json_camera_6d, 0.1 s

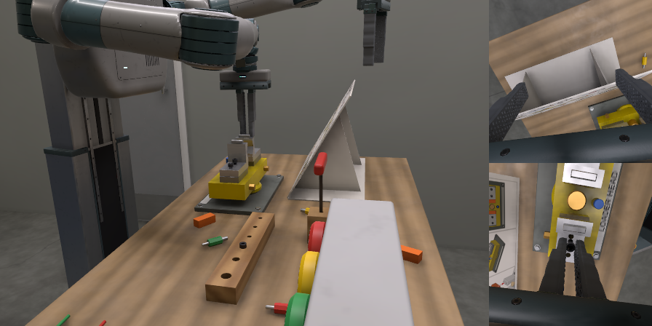R 8 -84 1131, 4 96 27, -96 -3 27, 12. L 331 -264 1056, 4 96 27, -46 26 -85, 128. Base. Camera 387, -4 -96 -27
{"right": {"position": [0.008, -0.084, 1.131], "rotation": [-0.266, 0.274, -0.924, -0.963, -0.035, 0.267], "gripper": 0.012}, "left": {"position": [0.331, -0.264, 1.056], "rotation": [0.888, 0.094, -0.451, -0.459, 0.261, -0.849], "gripper": 0.128}, "base": [0.000, 0.000, 0.000]}

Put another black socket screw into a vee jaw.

{"right": {"position": [0.008, -0.076, 1.134], "rotation": [-0.265, 0.276, -0.924, -0.963, -0.033, 0.266], "gripper": 0.000}, "left": {"position": [0.331, -0.265, 1.057], "rotation": [0.888, 0.094, -0.451, -0.459, 0.262, -0.849], "gripper": 0.128}, "base": [0.000, 0.000, 0.000]}
